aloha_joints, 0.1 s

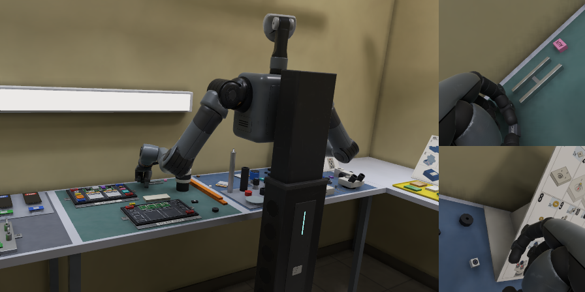R joints -21 35 8 114 11 -66 44, 423 -505 98, -1 -1 -100, 78 -62 0, 16, tips 17 23 108, 26 69 109, 6 44 75, -13 40 67. L joints 1 33 -19 94 23 -47 15, 549 306 2, 0 0 -100, -99 14 0, 2, tips 17 -32 107, 25 -57 109, 6 -44 75, -13 -40 66. Torso joints 701. Base. Camera -1025 972 588, 81 -55 -21, -55 -83 8
[0.016, 0.584, -0.340, 1.644, 0.396, -0.827, 0.263, 0.02, 0.017, -0.032, 0.107, 0.025, -0.057, 0.109, 0.006, -0.044, 0.075, -0.013, -0.040, 0.066, -0.373, 0.606, 0.135, 1.994, 0.194, -1.155, 0.773, 0.17, 0.017, 0.023, 0.108, 0.026, 0.069, 0.109, 0.006, 0.044, 0.075, -0.013, 0.040, 0.067, 0.701, 0.000, 0.000, 0.000]

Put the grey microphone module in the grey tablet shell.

[0.016, 0.584, -0.340, 1.643, 0.396, -0.827, 0.263, 0.00, 0.018, -0.037, 0.105, 0.024, -0.052, 0.105, 0.006, -0.044, 0.072, -0.013, -0.040, 0.064, -0.373, 0.606, 0.135, 1.993, 0.194, -1.155, 0.773, 0.17, 0.017, 0.023, 0.108, 0.026, 0.069, 0.109, 0.006, 0.044, 0.075, -0.013, 0.040, 0.067, 0.701, 0.000, 0.000, 0.000]
